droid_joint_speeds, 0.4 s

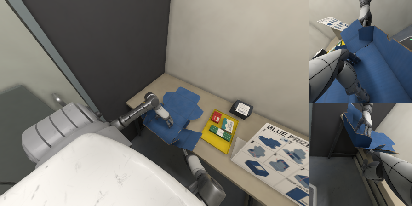R joints 9 37 -77 122 -14 -55 47, 332 -30 774, 7 6 -100, 71 69 10, 0, tips 29 91 94, 29 156 102, 6 43 70, -11 41 64. L joints 3 28 -10 112 63 -86 -58, 461 250 796, 2 -3 -100, -14 99 -3, 104, tips 9 9 132, 25 -112 135, 6 -113 135, -11 -113 132. Torso joints 812. Base. Head 39 50. Camera 109 48 1506, 50 41 -76, 63 -78 0

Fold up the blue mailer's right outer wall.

[0.73, 0.11, -0.16, 0.09, 0.88, 0.04, -0.36, 1.00, 0.000, 0.000, 0.000, -0.001, -0.015, 0.020, 0.000, 0.000, 0.000, 0.000, 0.000, 0.000, 0.00, 0.00, 0.00, 0.00, 0.00, 0.00, 0.00, 0.00, 0.000, 0.000, 0.000, 0.000, 0.000, 0.000, 0.000, 0.000, 0.000, 0.000, 0.000, 0.000, 0.001, 0.000, 0.000, 0.000, 0.00, 0.00]
